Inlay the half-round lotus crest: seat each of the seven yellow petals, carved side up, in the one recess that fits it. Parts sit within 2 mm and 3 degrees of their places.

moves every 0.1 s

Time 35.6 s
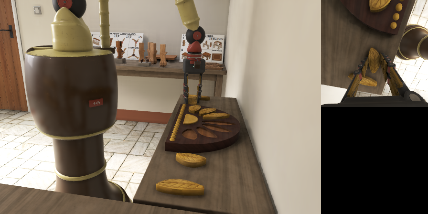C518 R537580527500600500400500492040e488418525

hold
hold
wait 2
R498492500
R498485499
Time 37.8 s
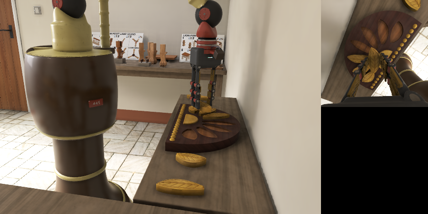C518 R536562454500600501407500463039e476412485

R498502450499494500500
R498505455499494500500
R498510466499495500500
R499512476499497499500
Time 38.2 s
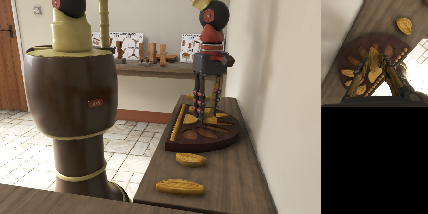C518 R536565435500600501410500456039e477418474

R499511488
R499507495
R498503499499499500500
R498501500
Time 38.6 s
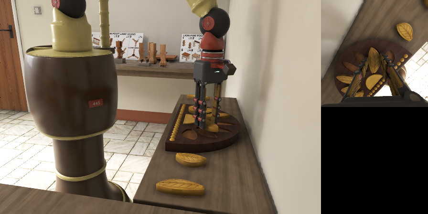C518 R536569431500600500411500454039e478421472

hold
hold
hold
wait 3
R499501500500501500500
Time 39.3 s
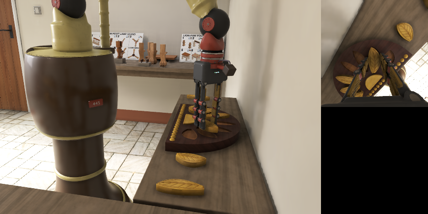C518 R536570431500600500411500454039e478421472

R499504500
R498506500
R498505500
R499504500
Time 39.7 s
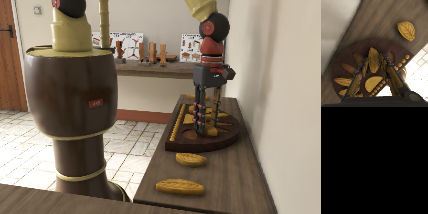C518 R536573431500600500411500455039e479423471

R499504500
R499504500
R499503500
hold
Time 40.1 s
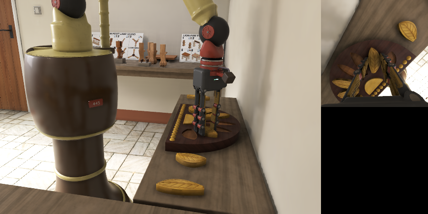C518 R536575431500600500411500455039e480425470

hold
R499499501500500499510
R499499501500500499509
hold
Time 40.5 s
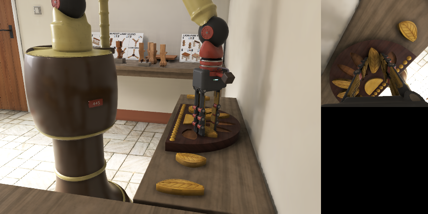C518 R536575431500600500411500455039e479425470

hold
hold
hold
R498498499
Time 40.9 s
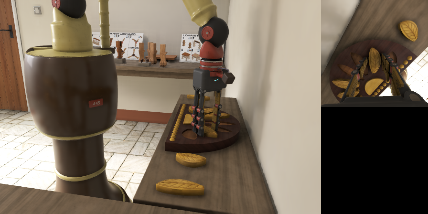C518 R536575432500600500411500455049e480425470

hold
hold
hold
R499492501
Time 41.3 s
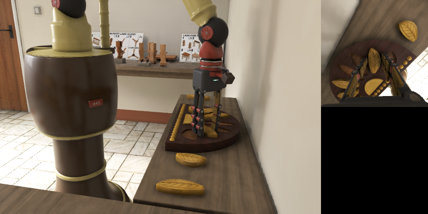C518 R536575431500600500411500455049e479425470

R498485499500501500540
R494477487500504500540
R488475474500508500540
R483481460500511500540
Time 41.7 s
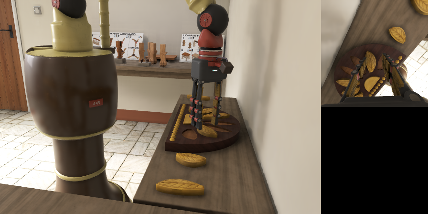C518 R533566424501600499407500462052e476420469

R480490452501512500540
R479496449501512500540
R478498449500512501540
R478498449499513501540
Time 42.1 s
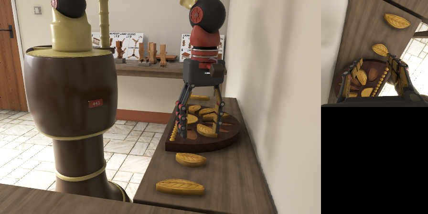C518 R525565402500600501402500480086e470423458

R478498450499513500533
R479498449499513500500
R479500450499513500500
R480504452499512500500
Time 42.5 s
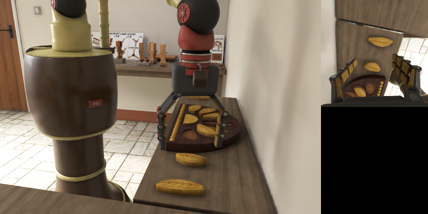C518 R516566380500600501400500499114e465430447

R482510458499511500500
R486516469499509500500
R491519481499507500500
R496515492499504500500
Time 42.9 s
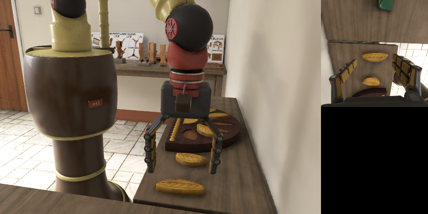C518 R511573368500600501401500511114e463440438

R499509498499502500500
R500504500
R499502501
hold
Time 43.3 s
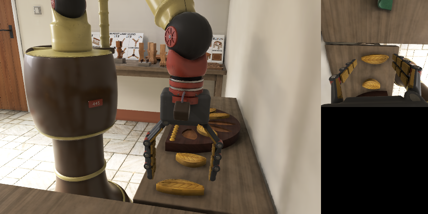C518 R511576367500600500401500513114e463443437

hold
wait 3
R500498502
hold
hold
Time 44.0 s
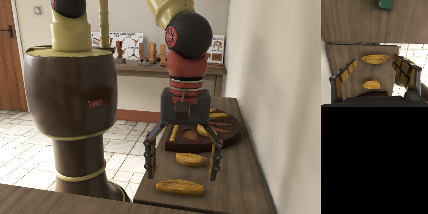C518 R512576368500600500401500512114e463443437

R500498501
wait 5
R499504500
R498510500
R498513501
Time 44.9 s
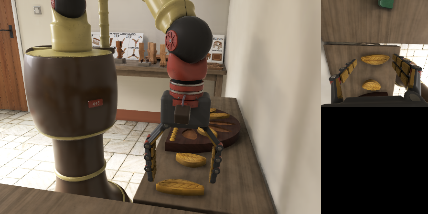C518 R511578367500600500401499512114e464445437

R499511501499500499460
R499507501499500499460
R499504501500500500460
hold
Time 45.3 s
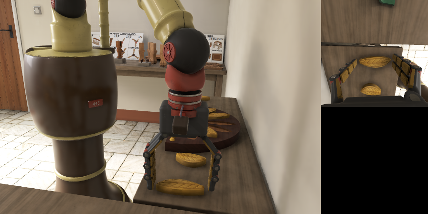C518 R511582367500600500401500512114e464447436

hold
R499498500500500500460
R499498501500500500460
R499498501500500499490
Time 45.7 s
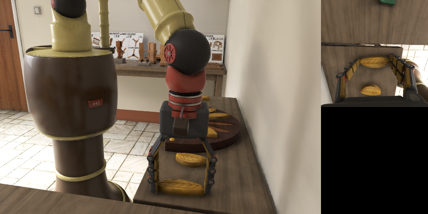C518 R511583367500600500401500512098e464447436

R499498501500500500490
R499498501500500500490
hold
hold
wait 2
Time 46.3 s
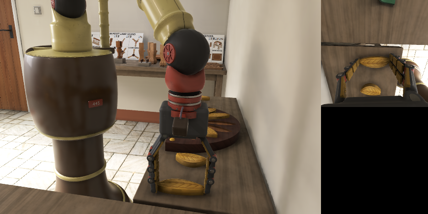C518 R511582367500600500401500512098e464447436

R499492501
R500484501499501500500
R501473504499504500500
R503467509500508500500
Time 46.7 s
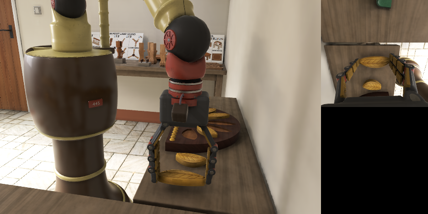C518 R512575368500600499401501517098e463442438

R506468513501519500500
R507475518501530500500
R509483522501535500500
R511488525501535500500
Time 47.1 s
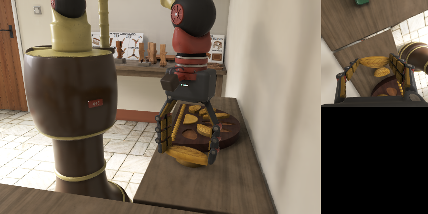C518 R515566376500600500418501557098e464433443

R512492526501535500500
R513495526500535500500
R512497527500536500500
R512498527501536500500
